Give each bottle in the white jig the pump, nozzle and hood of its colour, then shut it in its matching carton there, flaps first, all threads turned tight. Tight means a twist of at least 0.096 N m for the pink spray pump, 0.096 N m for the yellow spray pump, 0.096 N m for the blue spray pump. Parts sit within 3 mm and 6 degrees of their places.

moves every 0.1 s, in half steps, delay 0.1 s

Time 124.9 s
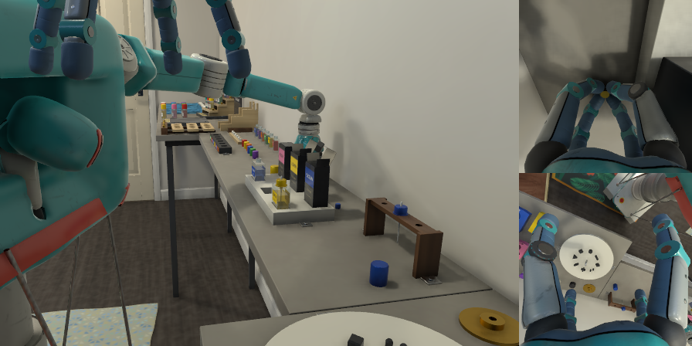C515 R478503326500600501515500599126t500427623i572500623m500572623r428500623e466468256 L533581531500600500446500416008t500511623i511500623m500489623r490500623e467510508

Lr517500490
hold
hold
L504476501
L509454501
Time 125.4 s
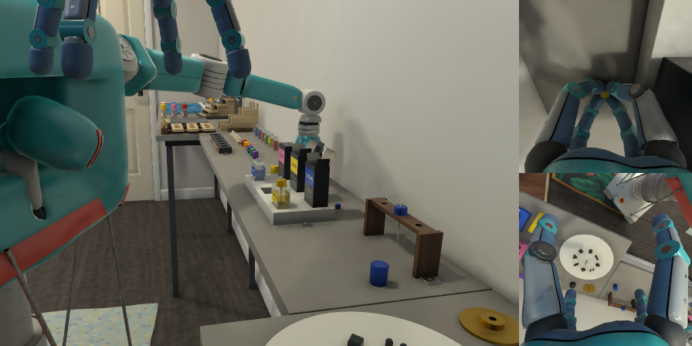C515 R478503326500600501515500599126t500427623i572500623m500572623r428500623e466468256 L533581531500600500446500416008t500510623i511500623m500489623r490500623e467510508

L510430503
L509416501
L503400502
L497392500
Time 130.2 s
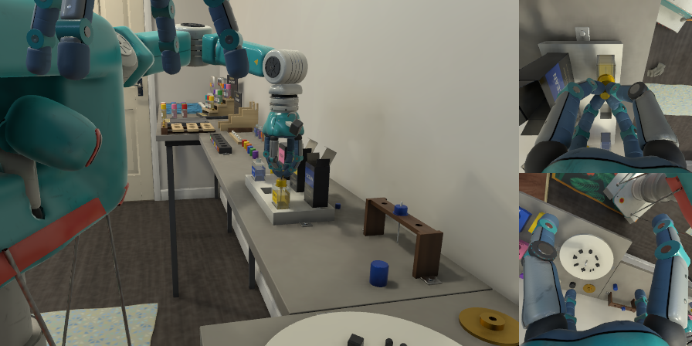C515 R478503325500600501515499599126t500427623i572500623m500572623r428500623e466468256 L512558463500600500446500416006t500509622i510500622m500490622r491500622e459492511

L499494502t500483489i475501483m500524483r526501482
L497490500i475501483r525501482
L497490500i475502483r525502482
L497492500i476502483m500523484r525502482
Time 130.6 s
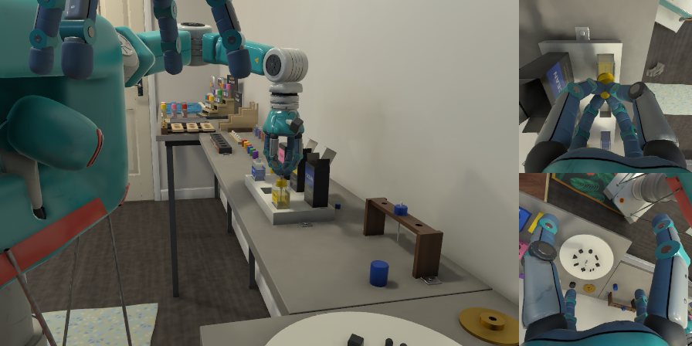C515 R478503326500600501515500599126t500427623i572500623m500572623r428500623e466468256 L512557463499600500446500416006t500510622i511500622m500490622r491500623e459491511

L497496500t500483489i476502483r525502483
L497502500i476502483r525502483
L499506502i476502484r525502483
L500506500i476502483r525502482
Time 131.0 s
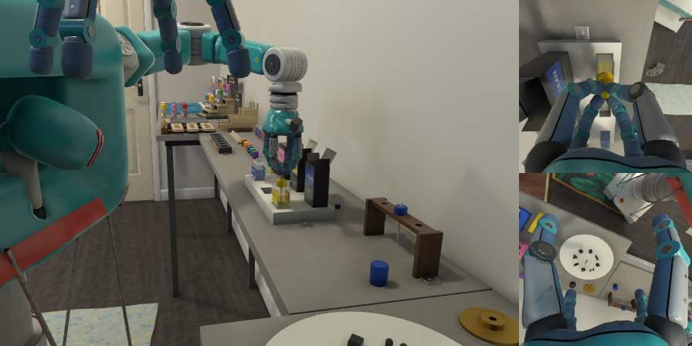C515 R478503326500600501515500599126t500427623i572500623m500572623r428500623e466467256 L511558463500600500446500416007t500510622i511500622m500490622r491500623e459491511

L500504500i476502483r525502482
Li476502484r525502483
Li476502484r525502483
Li476502484r525502483
Lt500482488i474502481m500525482r527502480
L497504500t500480486i472502479m500527479r529502477
L497508500i472502479m500528479r529502477
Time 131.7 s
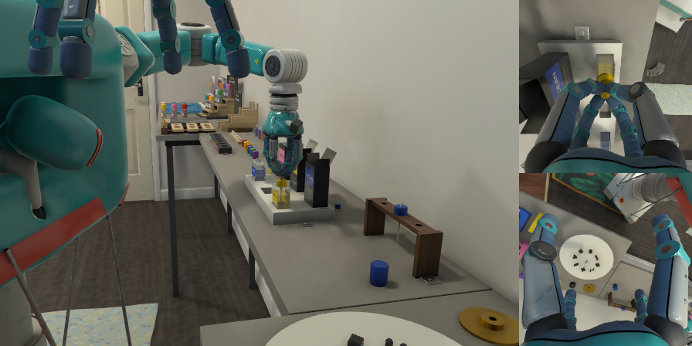C515 R478503325500600501515499599126t500427623i572500623m500572623r428500623e466467256 L512558463500600500446500416006t500510622i510500622m500490622r491500623e459491511

L500510500i472502478r529502477
L500512500i471502478r529502477
L497512500i472502479r529502477
Li472502479r529502477
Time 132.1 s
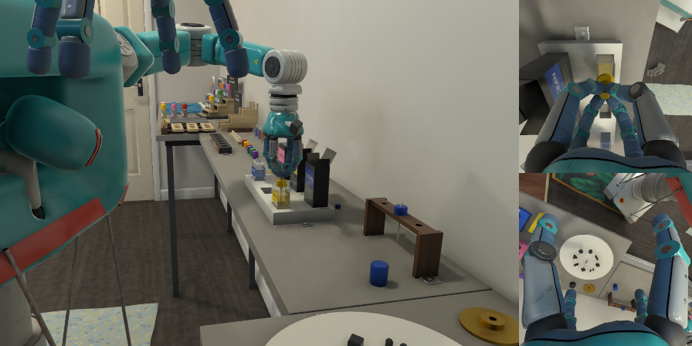C515 R478503325500600501515499599126t500427623i572500623m500572623r428500623e466467256 L512558463500600500446500416006t500509622i510500622m500490622r491500623e459492511

Li472502479r529502477
Li472502479r529502477
Lt500481487i473502480m500527480r528502479
L499506502t500482488i474502481m500526481r527502480
L499500502i475502482m500525482r526502481
L497494500t500483489i475502483m500524483r526502482
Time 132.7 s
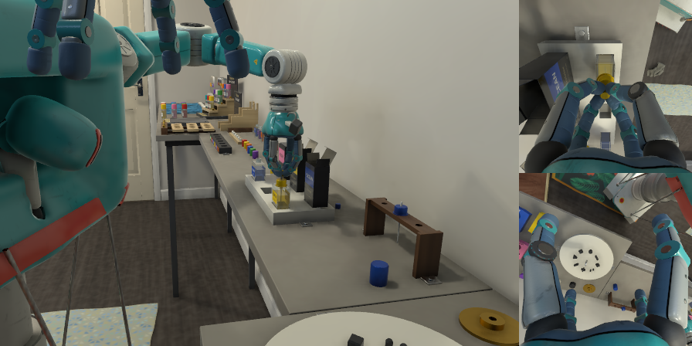C515 R478503325500600501515499599126t500427623i572500623m500572623r428500623e466468256 L512558463500600500446500416006t500509622i510500622m500490622r491500623e459491511

L498490499i475502483r525502482
L498490499i476502484r525502482
L498492499i476502484m500523484r525502482
L497496500t500483489i476502484r525502482
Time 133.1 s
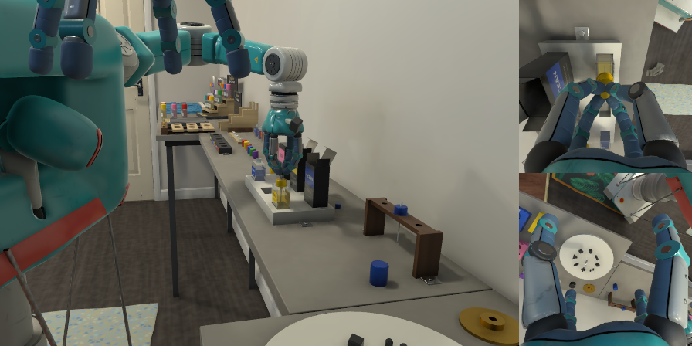C515 R478503326500600501515500599126t500427623i572500623m500572623r428500623e466467256 L511557463500600500446500416006t500510622i511500622m500490622r491500623e459491511

L497502500i476502484r525502482
L498506499i476502484r525502482
L500508500i476502484r525502483
Li476502484r525502483
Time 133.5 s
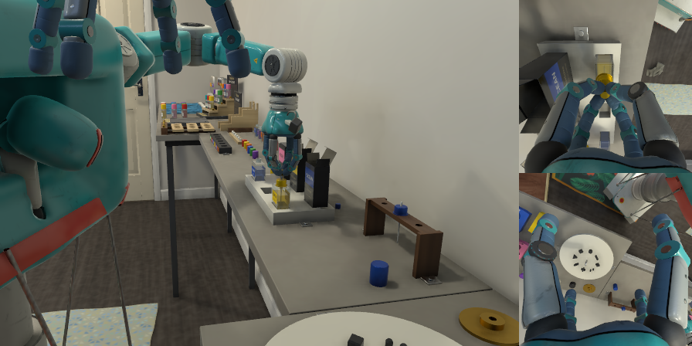C515 R478503326500600501515500599126t500427623i572500623m500572623r428500623e466467256 L511558463500600500446500416007t500510622i511500622m500490622r491500623e459491511

Li476502484r525502482
Li476502484r525502482
Li476502484r525502482
Lt500482488i474502482m500525482r527502480
L499506502t500480487i472502480m500527480r529502478
L499508502t500480486i472502479m500528479r529502477
L497510500i472502479r529502477
L497512500i472502479r529502477
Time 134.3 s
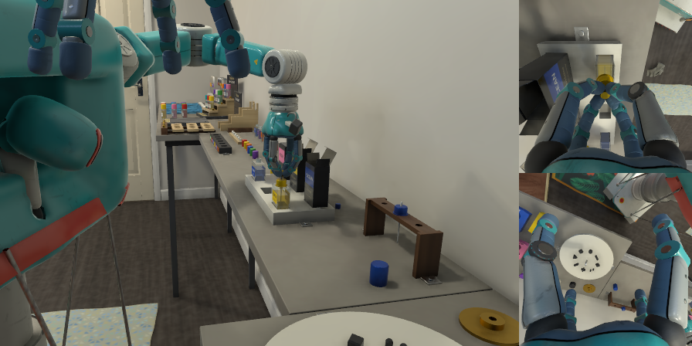C515 R478503325500600501515499599126t500427623i572500623m500572623r428500623e466467256 L511558463500600500446500416006t500509622i510500622m500490622r491500623e459491511

L499512502i472502479r529502477
Li472502479r529502477
Li472502479r529502477
Li472502479r529502477
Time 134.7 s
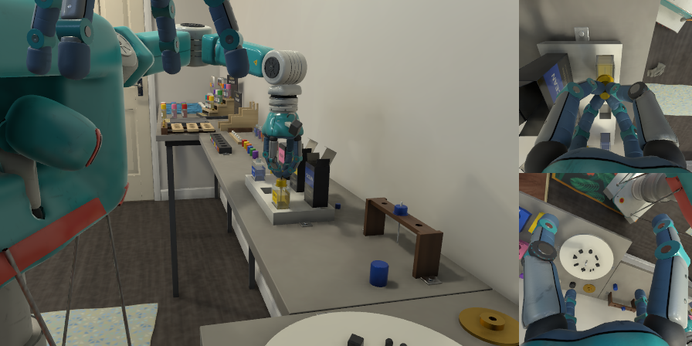C515 R478503325500600501515499599126t500427623i572500623m500572623r428500623e466467256 L511559463500600500446500416006t500509622i510500622m500490622r491500622e459492511

Lt500477482i467502473m500532473r534502471
Lt500468470i459501454m500541454r542501451
Lt500467469i458501452m500541452r542501449
L499514502500500500500i458501452r542501449
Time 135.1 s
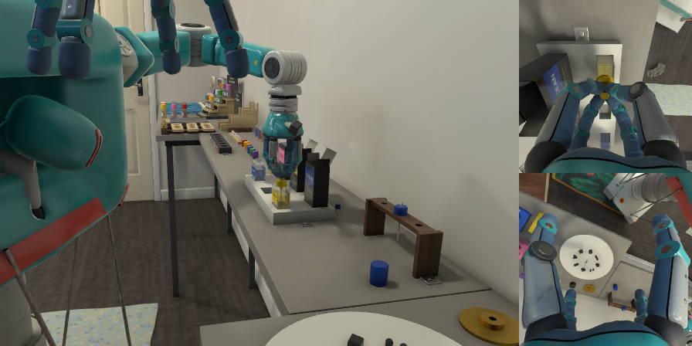C515 R478503325500600501515499599126t500427623i572500623m500572623r428500623e466468256 L511559463500600500446500416006t500509622i510500622m500490622r491500622e459492511

L499518502i458501452m500541452r542501449
L499522502
L499526502
hold
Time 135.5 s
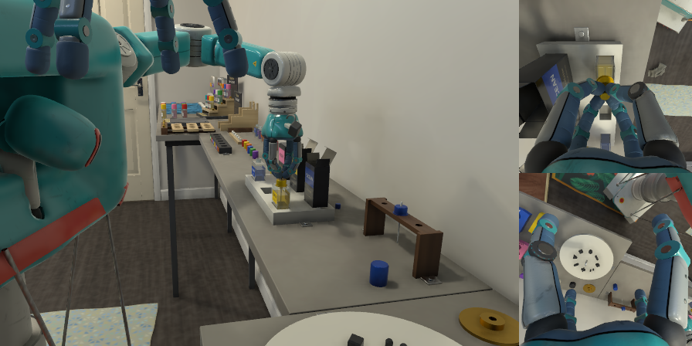C515 R477503325500600501515499599126t500427623i572500623m500572623r428500623e466467256 L511560463501600500446501416005t500509622i510500622m500490621r491500622e459492511

L499518502t500474478i464500466m500536466r537500464
L499512502t500490494i485500491m500515491r516500491
L499504502t500501500i500500501m500500501r499500500
L499500502t500502500i501500500m500498500r498500500
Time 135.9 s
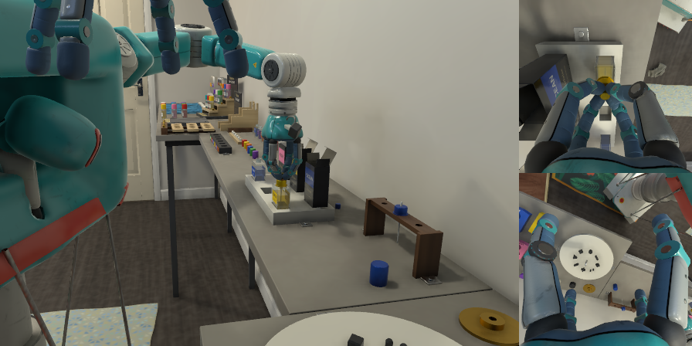C515 R478503325500600501515499599126t500427623i572500623m500572623r428500623e466468256 L511560463501600500446501416007t500510622i511500622m500490622r490500623e459492511

L497498500t500503500i502500500m500497500r498500500
L497496500t500503499i503500499m500497499r497500499
L497492500t500513500i513500500m500487500r486500500
L500486500t500516501i520500500m500484501r482500500
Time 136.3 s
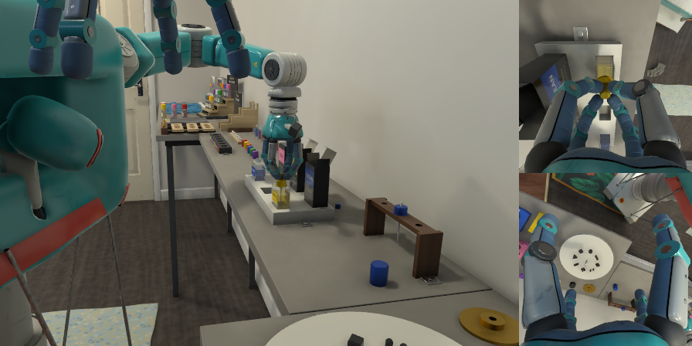C515 R478503326500600501515500599126t500427623i572500623m500572623r428500623e466468256 L511560463500600500446500416015t500514622i514500622m500486622r487500622e459492511

L500480500i515500501r485500501
L500478500i507500501
L497478500
L497484500t500501500r499500500
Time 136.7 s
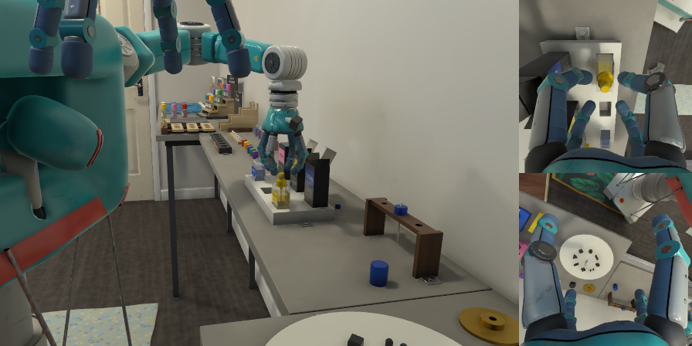C515 R478503326500600501515500599126t500427623i572500623m500572623r428500623e466467256 L512556463500600500446500416044t500529623i530500623m500472623r471500623e459491511

Lm500499500
hold
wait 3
L498500499
hold
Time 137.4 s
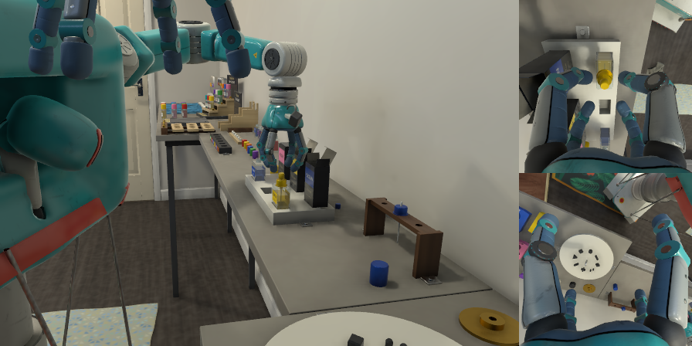C515 R478503326500600501515500599126t500427623i572500623m500572623r428500623e466467256 L511555463500600500446500416046t500529623i529500623m500470623r471500623e458490511

hold
L500498500
hold
L499494502
L498472506500492500500
L499452519500484500500
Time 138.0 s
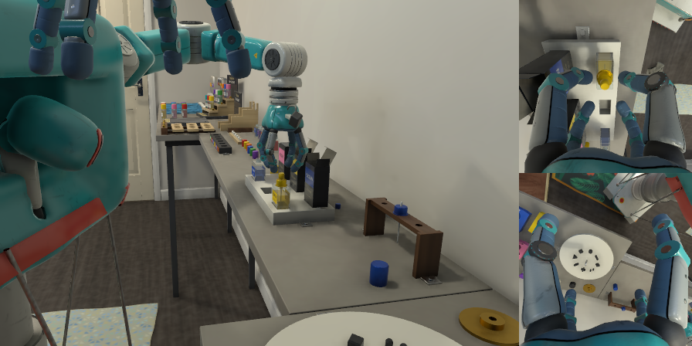C515 R478503326500600501515500599126t500427623i572500623m500572623r428500623e466467256 L511554463500600500446500416046t500529623i529500623m500470623r471500623e459490511

L499456556500476500500
L500472592500470500500
L500480609498466499500
L502482610498466499500
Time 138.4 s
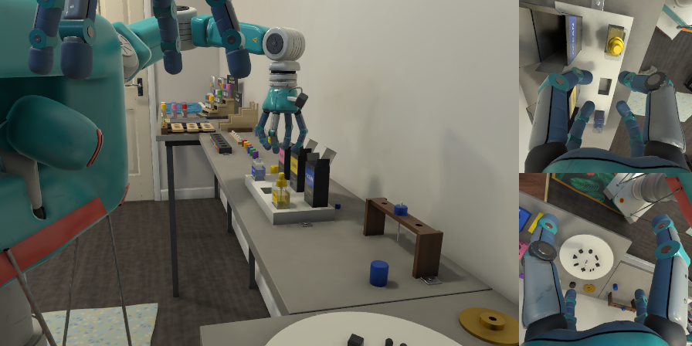C515 R478503326500600501515500599126t500427623i572500623m500572623r428500623e466467256 L512547477500600500463500407046t500529623i529500623m500470623r471500623e451482512

L502482610500466500500
L502482610500466500500
L502482610500466500500
L502482610500466500500
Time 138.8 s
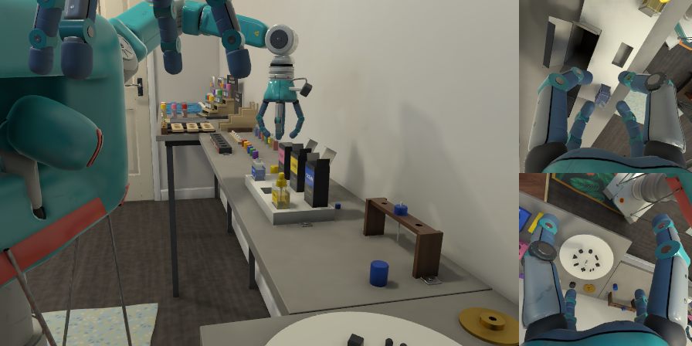C515 R478503326500600501515499599126t500427623i572500623m500572623r428500623e466467256 L512543501500600500488500401046t500529623i529500623m500470623r471500623e443474511

L502484610500468500500
L502484610500468500500
L502484610500466500500
L501486607500466500500
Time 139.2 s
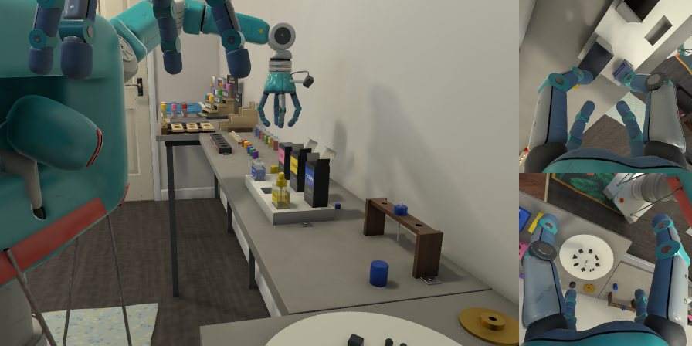C515 R478503326500600501515499599126t500427623i572500623m500572623r428500623e466467256 L513540525500600500513500401046t500529623i529500623m500470623r471500623e442474511

L502500600500464500500
L503520588502462501500
L502550568502462501500
L503574547503462500500
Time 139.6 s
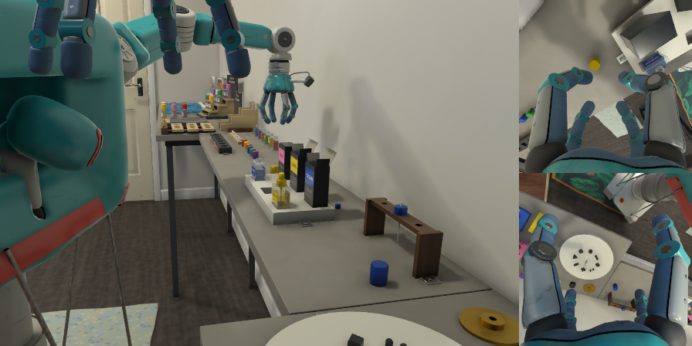C515 R478503326500600501515499599126t500427623i572500623m500572623r428500623e466467256 L513542545500600499539500408046t500529623i529500623m500470623r471500623e448482512

L502592524503462500500
L500600510500466500500
L499586502500472500500
L500562500500480500500
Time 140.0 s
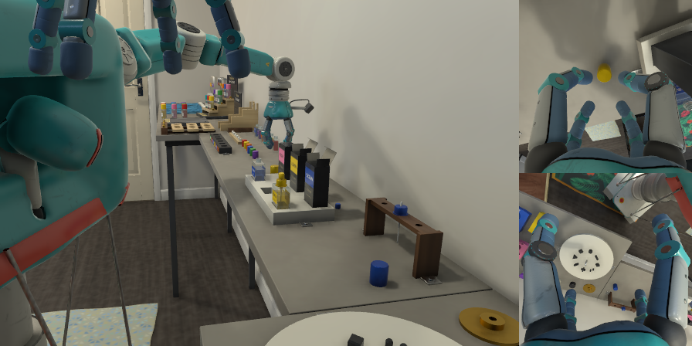C515 R478503326500600501515499599126t500427623i572500623m500572623r428500623e466467256 L513563550500600500562500421046t500529623i529500623m500470623r471500623e453492513

L498532499
hold
hold
hold
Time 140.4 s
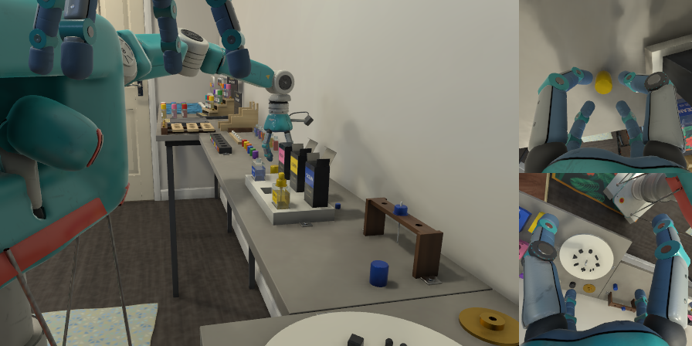C515 R478503326500600501515499599126t500427623i572500623m500572623r428500623e466467256 L513569550500600500567500425046t500529623i529500623m500470623r471500623e454496513

hold
L489514505t500497500i497500500m500503500r503500500
L483530507501498498500t500492498i487500496m500512496r513500496
L486538505t500498500i497500500m500502500r503500500e502508501
L493534503500500500500t500491497i486500495m500513495r514500495
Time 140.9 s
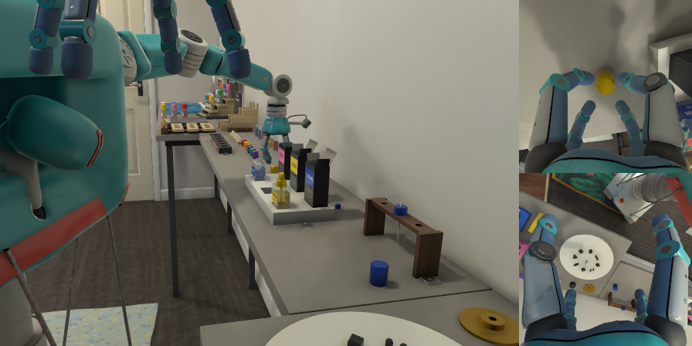C515 R478503326500600501515500599126t500427623i572500623m500572623r428500623e466467256 L511572551500600500567500426039t500526622i526500623m500474622r474500622e453496514

L500520500t500502501i504500502m500497502r496500502
hold
Li508500503r492500503
Lt500498501i497500501m500502501r502500501
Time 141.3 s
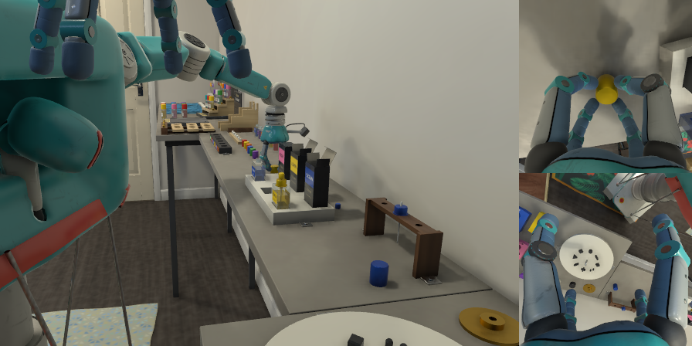C515 R478503326500600501515499599126t500427623i572500623m500572623r428500623e466468256 L511577551500600500567500426034t500524622i523500623m500477622r477500622e454498513

Lt500496500r505500500
Lt500495500i494500499m500505500r506500500
Lt500495500i493500499m500505500r506500500
Lt500496500i494500500m500505500r505500500
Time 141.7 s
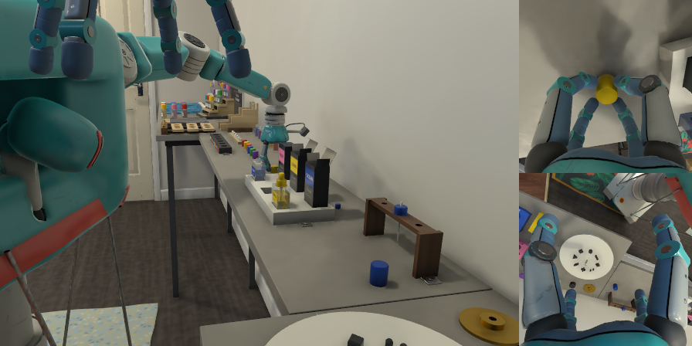C515 R478503326500600501515500599126t500427623i572500623m500572623r428500623e466468256 L511577551500600500567500426030t500522623i521500624m500478623r479500623e454498513

Lt500495500i495500500m500505500r506500500
Lt500501500i500500499m500505500r501500500
Lt500493497i488500494m500510495r512500494
Lt500479488i470500480m500528481r530500480
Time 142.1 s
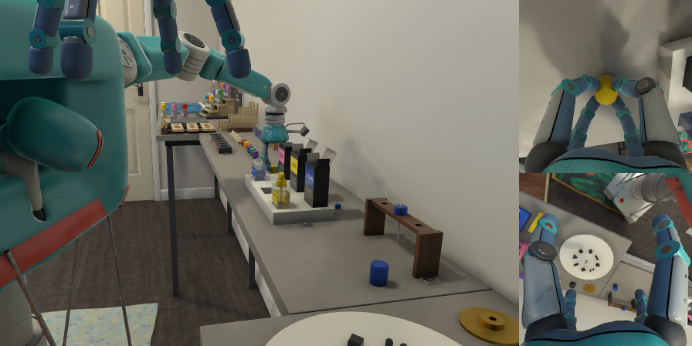C515 R478503325500600501515499599126t500427623i572500623m500572623r428500623e466468256 L511577551500600500567500426024t500519624i518500624m500482624r481500625e454498513

Lt500469477i458500463m500539464r542500462
Lt500467473i457500457m500541459r543500457
Lt500468474i457500458m500541460r543500458
Lt500469475
